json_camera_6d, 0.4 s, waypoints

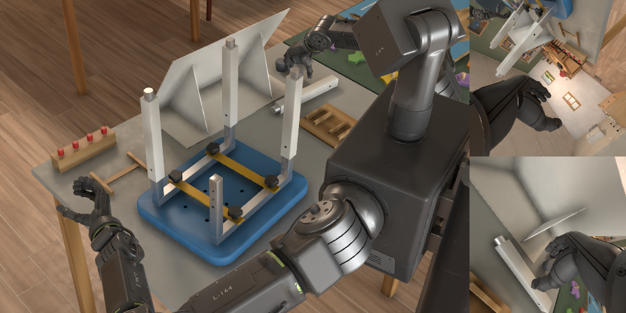R 186 -247 1926, 17 62 77, -75 -42 51, 58, tips 13 4 105, 18 75 106, 4 75 105, -10 75 103, -23 77 91. L -332 88 1356, -91 -30 28, -41 56 -72, 43, tips 12 -11 105, 17 -67 105, 3 -67 105, -10 -67 102, -24 -69 92. Base. Camera 1203, 1 -75 -66
{"right": {"position": [0.186, -0.247, 1.926], "rotation": [-0.634, 0.665, -0.395, -0.754, -0.418, 0.507], "gripper": 0.058, "thumb": [0.013, 0.004, 0.105], "index": [0.018, 0.075, 0.106], "middle": [0.004, 0.075, 0.105], "ring": [-0.010, 0.075, 0.103], "little": [-0.023, 0.077, 0.091]}, "left": {"position": [-0.332, 0.088, 1.356], "rotation": [-0.055, 0.774, 0.631, -0.406, 0.560, -0.722], "gripper": 0.043, "thumb": [0.012, -0.011, 0.105], "index": [0.017, -0.067, 0.105], "middle": [0.003, -0.067, 0.105], "ring": [-0.010, -0.067, 0.102], "little": [-0.024, -0.069, 0.092]}, "base": [0.000, 0.000, 0.000]}

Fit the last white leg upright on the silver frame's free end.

{"right": {"position": [0.209, -0.214, 1.989], "rotation": [-0.739, 0.638, -0.217, -0.621, -0.519, 0.588], "gripper": 0.058, "thumb": [0.013, 0.004, 0.105], "index": [0.018, 0.075, 0.106], "middle": [0.004, 0.075, 0.105], "ring": [-0.010, 0.075, 0.103], "little": [-0.023, 0.076, 0.091]}, "left": {"position": [-0.332, 0.088, 1.356], "rotation": [-0.055, 0.773, 0.632, -0.406, 0.561, -0.721], "gripper": 0.043, "thumb": [0.013, -0.011, 0.105], "index": [0.017, -0.067, 0.105], "middle": [0.003, -0.067, 0.105], "ring": [-0.010, -0.067, 0.102], "little": [-0.024, -0.070, 0.092]}, "base": [0.000, 0.000, 0.000]}
